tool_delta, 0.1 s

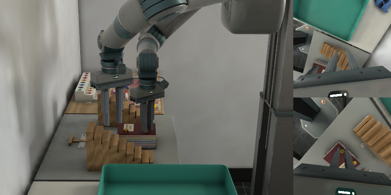R 7 677 1518, 0 100 0, -80 0 -60, 17. L -105 549 1292, -1 100 0, -84 0 -54, 34. Base. Camera 760, 0 34 94, 100 -1 0

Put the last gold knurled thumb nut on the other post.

R501500500500500572494 L500500500500500500500 B500500500
